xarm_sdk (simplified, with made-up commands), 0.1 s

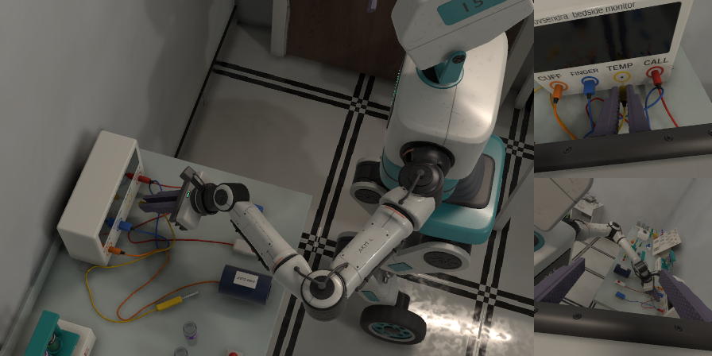R 308 -53 453, -8 94 -33, 95 17 26, 128. L 637 341 57, 80 -1 -60, -2 -100 0, 12. Base. Camera 191 1083 1779, 10 -45 -88, -96 -27 3
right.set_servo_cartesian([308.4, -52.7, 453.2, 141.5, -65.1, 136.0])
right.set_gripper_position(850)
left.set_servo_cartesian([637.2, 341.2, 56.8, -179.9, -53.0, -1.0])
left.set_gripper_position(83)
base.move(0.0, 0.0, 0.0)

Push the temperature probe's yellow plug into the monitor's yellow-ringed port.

right.set_servo_cartesian([308.2, -52.9, 453.2, 141.4, -65.1, 136.0])
left.set_servo_cartesian([642.4, 341.4, 53.5, -179.9, -53.0, -1.0])
left.set_gripper_position(0)
